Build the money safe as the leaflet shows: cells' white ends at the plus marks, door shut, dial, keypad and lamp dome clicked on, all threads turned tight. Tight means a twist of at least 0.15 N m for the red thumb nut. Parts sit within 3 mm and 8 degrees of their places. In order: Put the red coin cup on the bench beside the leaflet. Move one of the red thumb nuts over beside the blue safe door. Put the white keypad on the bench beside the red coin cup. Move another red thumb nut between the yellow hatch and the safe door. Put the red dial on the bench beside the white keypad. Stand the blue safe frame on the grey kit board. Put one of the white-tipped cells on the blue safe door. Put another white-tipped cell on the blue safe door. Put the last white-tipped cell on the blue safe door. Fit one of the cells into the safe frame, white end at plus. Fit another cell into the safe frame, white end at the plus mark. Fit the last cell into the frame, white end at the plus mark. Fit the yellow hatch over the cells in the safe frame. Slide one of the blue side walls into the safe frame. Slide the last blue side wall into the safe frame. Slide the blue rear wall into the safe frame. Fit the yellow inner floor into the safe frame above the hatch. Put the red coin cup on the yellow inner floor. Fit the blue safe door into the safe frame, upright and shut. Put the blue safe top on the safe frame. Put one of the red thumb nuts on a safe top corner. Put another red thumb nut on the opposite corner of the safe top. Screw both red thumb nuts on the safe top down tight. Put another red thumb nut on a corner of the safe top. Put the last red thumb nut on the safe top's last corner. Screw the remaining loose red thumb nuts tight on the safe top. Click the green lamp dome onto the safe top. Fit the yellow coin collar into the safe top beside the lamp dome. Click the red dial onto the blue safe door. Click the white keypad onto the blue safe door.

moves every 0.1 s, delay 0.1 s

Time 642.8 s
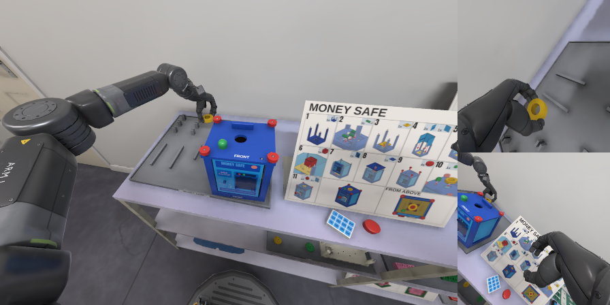C546 R576537279498597526495474596040t515519624i524574626m506574625r490540566l479539559e634540208 L475593393501600500438501422041t515483624i524427625m506426625r490458556l478459551e413545312 E512538

L529449472501511496500e500479497
L529451470500512496500e501482497
L530451467500513496500e502483497
L529454462500515496500e501484497
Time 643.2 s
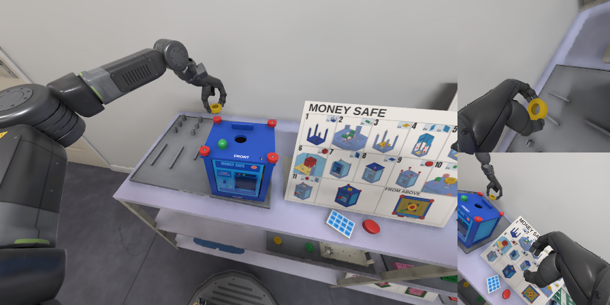C546 R576537279498597526495474596040t515519624i524574626m506574625r490540566l479539559e634540208 L487574383506600501427505432041t515483624i524427625m506426625r490458556l478459551e412539311 E512538

L528457459501515497500
L525461455501516498500
L524465451501517499500
L521471447500518500500
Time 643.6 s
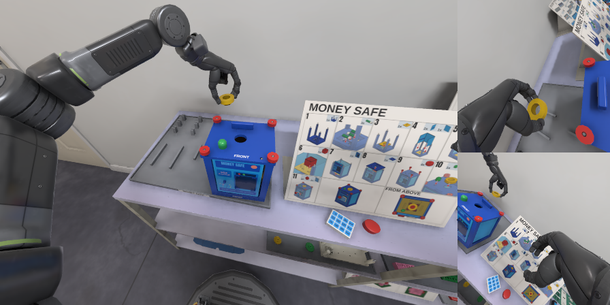C546 R576537279498597526495474596040t515519624i524574626m506574625r490540566l479539559e634540208 L498558366510600501415509449041t515483624i524427625m506426625r490458556l478459551e412532310 E512538

L518476442500519501500e498489495
L514484439501519502500e496490495
L510493437502520504500e494494495
L506503441502519504500e496497497
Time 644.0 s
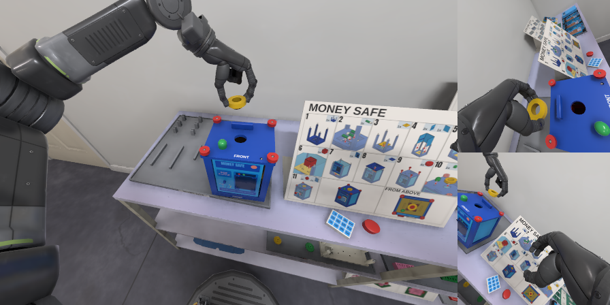C546 R576537279498597526495474596040t515519624i524574626m506574625r490540566l479539559e634540208 L505550344508600500404507472041t515483624i524427625m506426625r490458556l478459551e411529308 E512538

L502513450501517505500
L500518465500511503500
L500520481500506502500
L500516494
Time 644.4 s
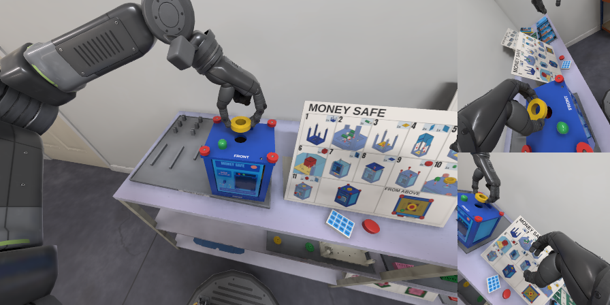C546 R576537279498597526495474596040t515519624i524574626m506574625r490540566l479539559e634540208 L506555327502600501400502491041t515483624i524427625m506426625r490458556l478459551e409529307 E512538

L499510500
L499504500
L499500500
hold
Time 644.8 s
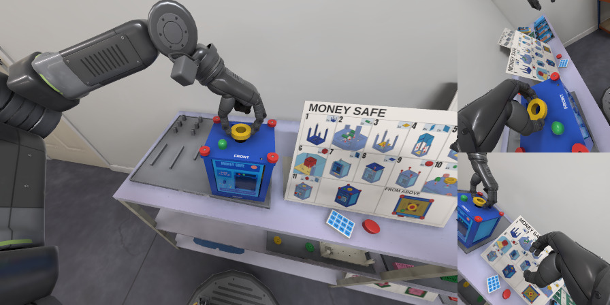C546 R576537279498597526495474596040t515519624i524574626m506574625r490540566l479539559e634540208 L506559326502600501400502492041t515483624i524427625m506426625r490458556l478459551e408531308 E512538

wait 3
L499503500
L498506500
L498506500499500500500
L499503500
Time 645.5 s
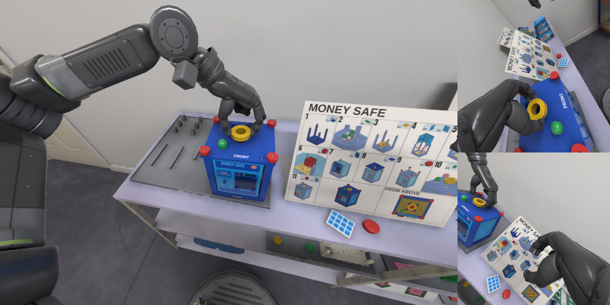C546 R576537279498597526495474596040t515519624i524574626m506574625r490540566l479539559e634540208 L506561327502600501400502492041t515483624i524427625m506426625r490458556l478459551e408532308 E512538

L500502499
L500501499
Lt500485497i500507499r500499499
L498500500
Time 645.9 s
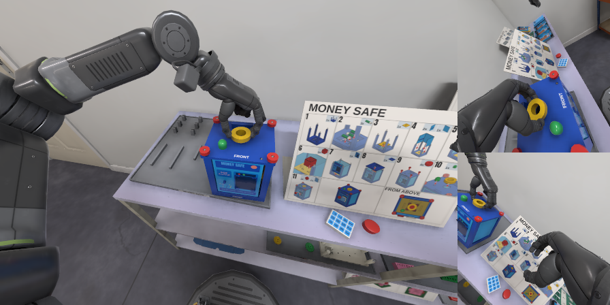C546 R576537279498597526495474596040t515519624i524574626m506574625r490540566l479539559e634540208 L506562327502600500400502492041t515483624i524427625m506426625r490458556l478459551e408532308 E512538

hold
hold
hold
L499499498
L499500498
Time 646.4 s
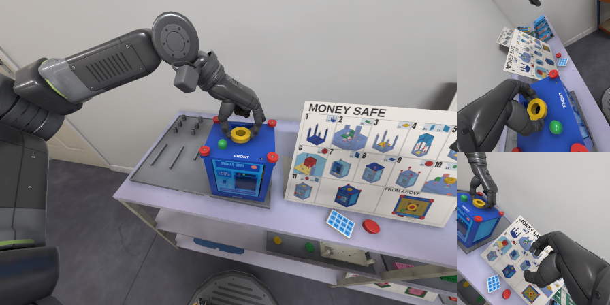C546 R576537279498597526495474596040t515519624i524574626m506574625r490540566l479539559e634540208 L506562327502600500400502492041t515482624i524427625m506426625r490457556l478459551e408533308 E512538

L499501499
L499502500
L499502500
hold
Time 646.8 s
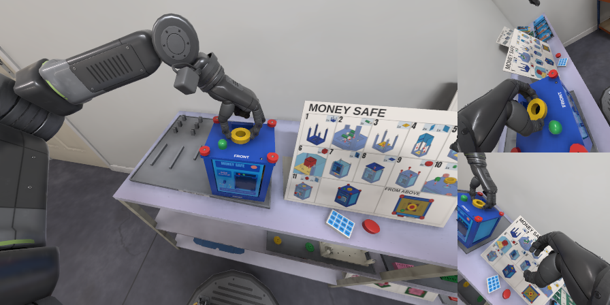C546 R576537279498597526495474596040t515519624i524574626m506574625r490540566l479539559e634540208 L506563327502600500400502492041t515482624i524427625m506426625r490457556l478459551e408533308 E512538

hold
hold
L499500499500500499500
L499501499
Lt502485498
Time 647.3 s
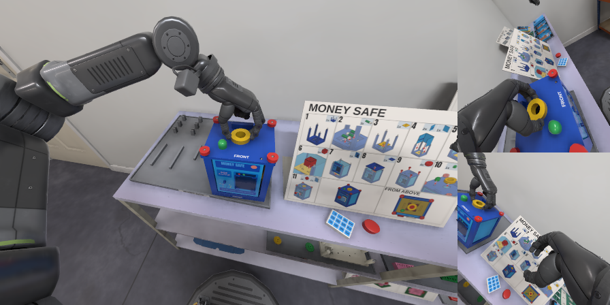C546 R576537279498597526495474596040t515519624i524574626m506574625r490540566l479539559e634540208 L506563327502600500400502492041t515482624i524427625m506426625r490457556l478459551e408533308 E512538

Lt501489499i499506499m500506499
Lt500496500i500502500m500502500
Lt500501500i500499500m500499500
Li500499500m500499500
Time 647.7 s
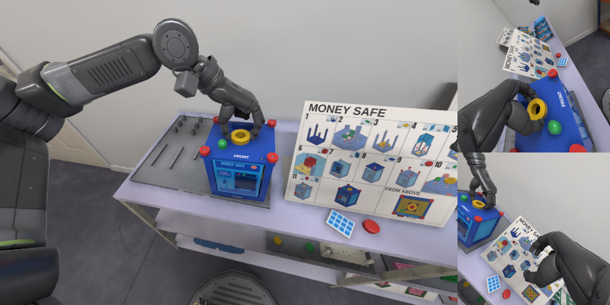C546 R576537279498597526495474596040t515519624i524574626m506574625r490540566l479539559e634540208 L506564327502600500400502492043t515483624i525426625m506425625r490457556l478459551e407534308 E512538

Lt500502500i500498500m500498500
Lt500502500i500497500m500498500
Lt500506500i500493500m500494500r500501501l500501501
Lt500506500r500501502l501502503
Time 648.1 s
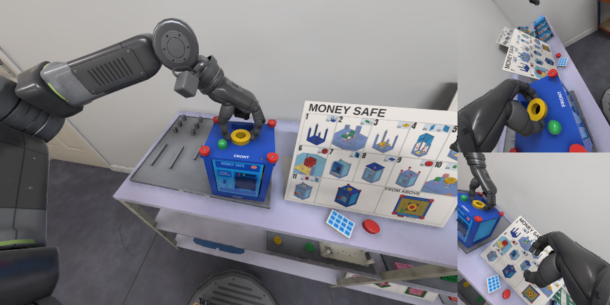C546 R576537279498597526495474596040t515519624i524574626m506574625r490540566l479539559e634540208 L506564327502600500400502492050t515486624i525422625m506421625r490457556l478459551e407534308 E512538

Lt500505500i499496500r500501505l501502505
Lt500501500r500501504l500501503
L499498500r500501507l500500502
L499492500t500499500r500501505l500500502
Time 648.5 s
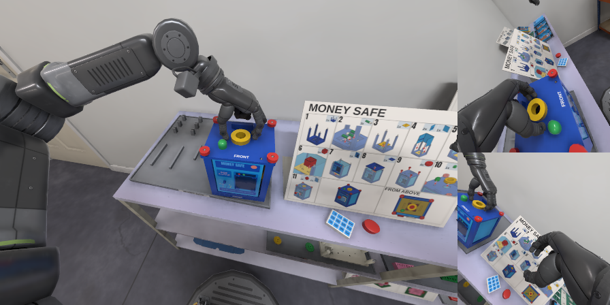C546 R576537279498597526495474596040t515519624i524574626m506574625r490540566l479539559e634540208 L506564327502600500400502492057t515490624i524418625m506418625r490459562l478461555e407534308 E512538

L499485500t500499500r500501504
L499478499t500499500r500500502e502488498
L499475499l500500502
L499473499
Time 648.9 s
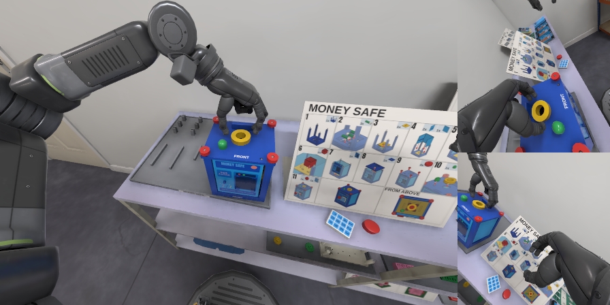C546 R576538279498597526495474596040t515519624i524574626m506574625r490540566l479539559e634540208 L506558327503600500400503492056t515489624i524418625m506418625r490460566l478461557e408532308 E512538

L499474499
L499480500l501500501
L499488500
hold
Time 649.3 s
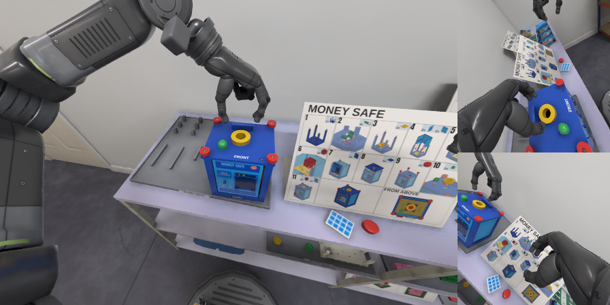C546 R576538279498597526495474596040t515519624i524574626m506574625r490540566l479539559e634540208 L506550327503600500400503492056t515489624i524418625m506418625r490460566l479461559e410528308 E512538

hold
hold
R510510508497515502500t500498500i500502500m500502500 L499487499
R521521518495530503500 L499477499
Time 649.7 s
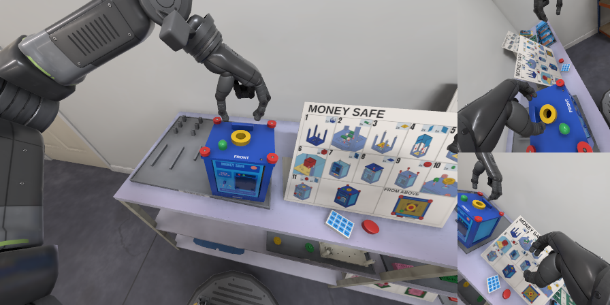C546 R576538279498597526496474597040t515519624i524574626m506574625r490540566l479539559e634540208 L506549327502600500400502492056t515489624i524418625m506418625r490460566l479461559e410528308 E512538

R528527524493539504500t500497500i500503500m500503500 L499477499
R529528525493541504500 L499486500
R529528525493541505500t500498500m500502500
R529528525493542504500
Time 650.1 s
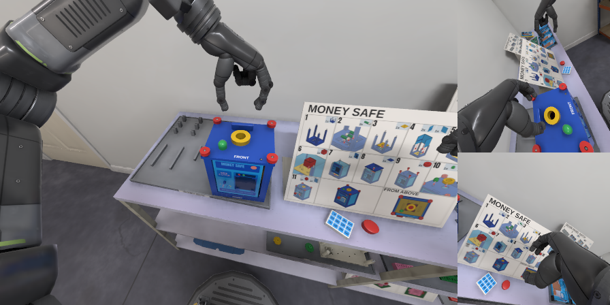C546 R587549288503599516545485588046t515517624i524577626m506577625r490540566l479539559e634536215 L506542327503600500400503492056t515489624i524418625m506418625r490460566l479461559e412525307 E512538

R529528525493541504500e494487532
R529527524493540504500e492488532 Le499497498
R526523520494535503500e492488526
R521518516495529502500e492485520
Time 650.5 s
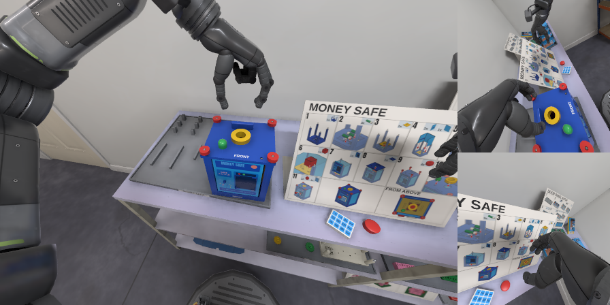C546 R599559297501600505585496553047t515516624i524578626m506578625r490540566l479539559e632531226 L506541326502600500400502492056t515489624i524418625m506418625r490460566l479461559e412524306 E512538

R513511510497519501500e493486512 L499498498
R506505505498510501500e496491506
R502501501499504500500e498495502
hold
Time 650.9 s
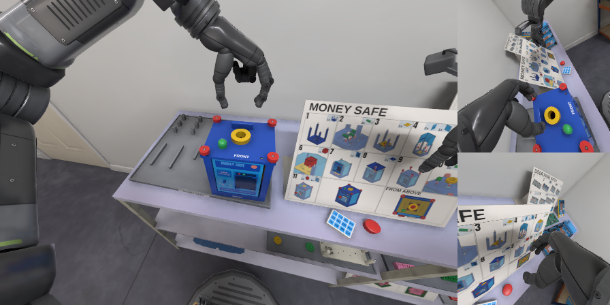C546 R603564300500600500595500532047t515516624i524578626m506578625r490540566l479539559e629526232 L506541326502600500400502492056t515489624i524418625m506418625r490460566l479461559e412523306 E512538

hold
hold
B499500500
B492501500
B479503500
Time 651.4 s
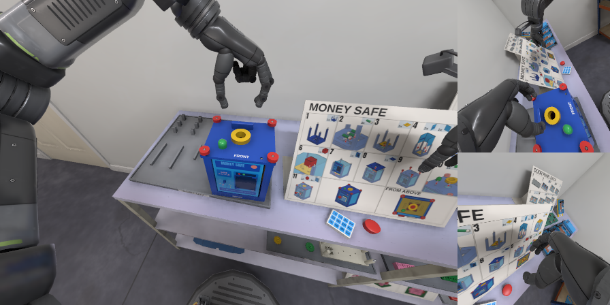C546 R604564300500600500595500532047t515516624i524578626m506578625r490540566l479539559e629526232 L506541326502600500400502492056t515489624i524418625m506418625r490460566l479461559e412523306 E512538

B465504500
B453506499
B444507499
B441507500
